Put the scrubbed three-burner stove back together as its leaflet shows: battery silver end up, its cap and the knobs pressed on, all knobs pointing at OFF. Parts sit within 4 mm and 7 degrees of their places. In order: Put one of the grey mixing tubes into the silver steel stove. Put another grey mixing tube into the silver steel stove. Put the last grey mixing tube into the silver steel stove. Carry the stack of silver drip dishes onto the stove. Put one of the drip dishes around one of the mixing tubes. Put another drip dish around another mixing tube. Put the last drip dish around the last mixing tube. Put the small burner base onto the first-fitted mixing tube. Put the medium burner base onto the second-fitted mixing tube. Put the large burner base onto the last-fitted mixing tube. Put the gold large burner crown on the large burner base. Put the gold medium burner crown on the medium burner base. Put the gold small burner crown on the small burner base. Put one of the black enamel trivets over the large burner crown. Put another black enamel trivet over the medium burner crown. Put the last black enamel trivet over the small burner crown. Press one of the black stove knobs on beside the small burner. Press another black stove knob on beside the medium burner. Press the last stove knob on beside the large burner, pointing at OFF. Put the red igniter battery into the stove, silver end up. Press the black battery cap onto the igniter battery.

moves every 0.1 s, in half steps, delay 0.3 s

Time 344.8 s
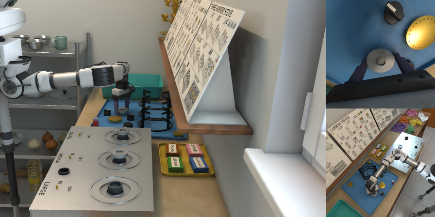C519 R454662696500600500446500416071e443590607

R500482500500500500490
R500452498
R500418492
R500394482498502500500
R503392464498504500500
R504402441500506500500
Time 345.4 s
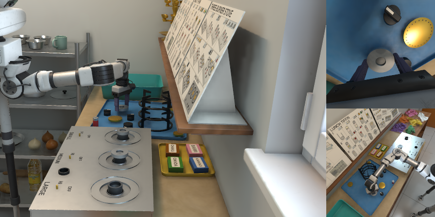C519 R454656696500600500446500416070e442588606

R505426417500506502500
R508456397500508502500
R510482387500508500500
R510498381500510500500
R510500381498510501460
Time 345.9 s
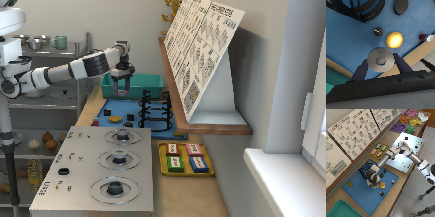C519 R455632682500600500442500418071e438576595

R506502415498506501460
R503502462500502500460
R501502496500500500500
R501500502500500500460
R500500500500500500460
